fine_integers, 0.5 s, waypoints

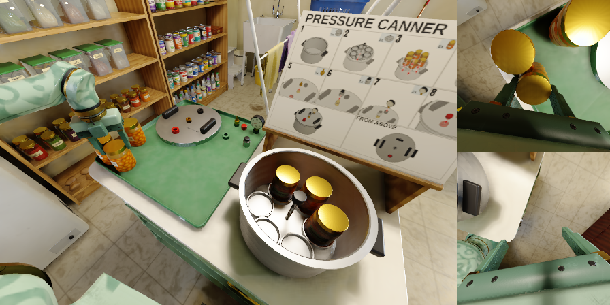R 366 -369 200, 0 1 -100, 42 -91 -1, 110. L 426 507 92, 0 0 -100, 69 -72 0, 62. Base. Head 21 46. Camera 185 28 473, 65 24 -72, 35 -94 0
36563,-36875,20012,-30588,-6780,-105,11000,42618,50674,9238,29137,11714,-41,6243,0,0,0,3578,7989

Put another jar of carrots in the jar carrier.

36574,-36883,20013,-30588,-6780,-105,11000,42732,50608,17718,29380,10991,-91,5270,9,-26,-1,3574,7993
